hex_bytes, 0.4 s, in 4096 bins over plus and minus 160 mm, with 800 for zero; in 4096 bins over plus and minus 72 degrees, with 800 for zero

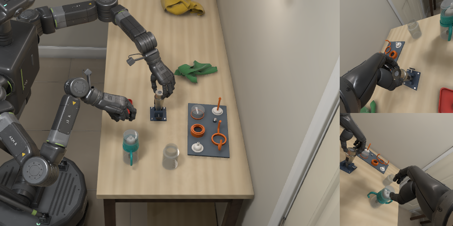R -79 1290 1187, 30 95 0, 95 -30 0, 35, tips 15 22 124, 24 72 126, 6 72 125, -10 40 66, -22 39 60. L 54 1378 1414, 0 100 1, -73 -1 68, 28, tips 17 -25 124, 21 -68 126, 4 -67 126, -12 -62 122, -28 -64 109. Base. Camera 2356, 5 73 69, 100 -7 0

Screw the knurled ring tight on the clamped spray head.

8007FC7FD800800800A2B8008008008008008008008008008008008008008008007FF7FB8017FC7FAC24DD37EC8298137FD7ED807800800800800800800800800800800800800
